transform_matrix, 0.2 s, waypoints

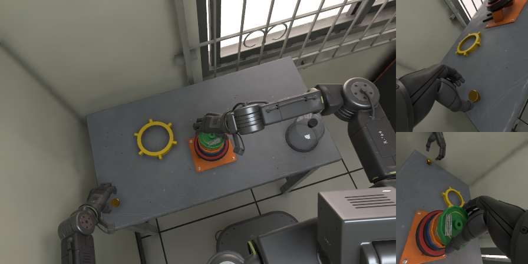R 455 132 162, 9 -1 -100, 50 87 4, 81, tips 12 -10 103, 18 83 105, 3 84 106, -11 78 102, -23 78 91. L 368 502 70, 0 0 -100, -92 39 0, 44, tips 13 -11 104, 18 -68 105, 3 -68 105, -11 -68 102, -23 -70 92. Base. Camera 128 219 1044, 37 -5 -93, -29 -96 -6
right matrix: -0.862 0.498 0.092 0.455 0.499 0.866 -0.012 0.132 -0.086 0.036 -0.996 0.162; gripper: 0.081; thumb: 0.012 -0.010 0.103; index: 0.018 0.083 0.105; middle: 0.003 0.084 0.106; ring: -0.011 0.078 0.102; little: -0.023 0.078 0.091
left matrix: -0.386 -0.922 0.001 0.368 -0.922 0.386 -0.002 0.502 0.002 -0.002 -1.000 0.070; gripper: 0.044; thumb: 0.013 -0.011 0.104; index: 0.018 -0.068 0.105; middle: 0.003 -0.068 0.105; ring: -0.011 -0.068 0.102; little: -0.023 -0.070 0.092
base: 0.000 0.000 0.000

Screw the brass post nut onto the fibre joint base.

right matrix: -0.862 0.498 0.098 0.455 0.499 0.866 -0.014 0.131 -0.092 0.037 -0.995 0.162; gripper: 0.066; thumb: 0.012 0.004 0.106; index: 0.017 0.071 0.107; middle: 0.003 0.082 0.106; little: -0.023 0.079 0.091
left gripper: 0.045; thumb: 0.013 -0.011 0.105; ring: -0.011 -0.069 0.102
